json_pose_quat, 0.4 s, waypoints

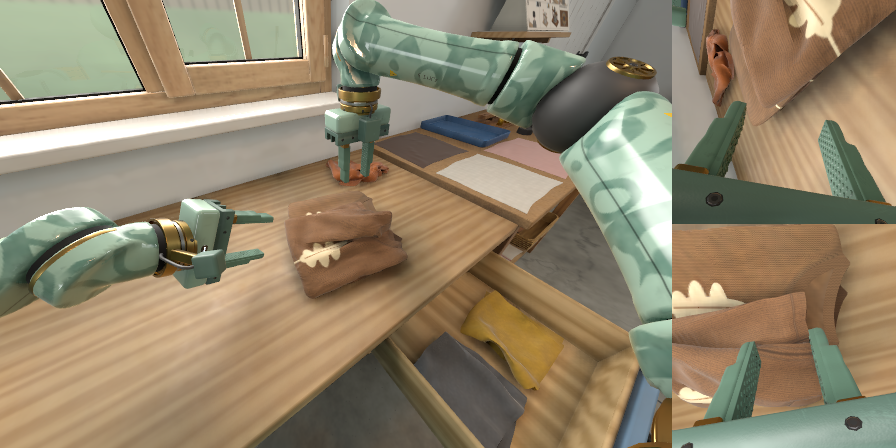R 640 -233 921, 0 -1 -100, 13 -99 1, 40. L 578 -21 871, 42 -75 -52, -25 45 -86, 58. Base. Head -23 40. Camera 266 -33 1138, 70 -30 -64, -39 -92 0
{"right": {"position": [0.640, -0.233, 0.921], "rotation": [0.003, 0.998, 0.066, 0.000], "gripper": 0.040}, "left": {"position": [0.578, -0.021, 0.871], "rotation": [0.125, -0.221, 0.842, -0.476], "gripper": 0.058}, "base": [0.000, 0.000, 0.000], "head": [-0.398, 0.700]}

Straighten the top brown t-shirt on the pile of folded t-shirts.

{"right": {"position": [0.635, -0.227, 0.872], "rotation": [0.003, 0.996, 0.084, -0.001], "gripper": 0.037}, "left": {"position": [0.610, -0.076, 0.857], "rotation": [0.091, -0.206, 0.887, -0.404], "gripper": 0.055}}
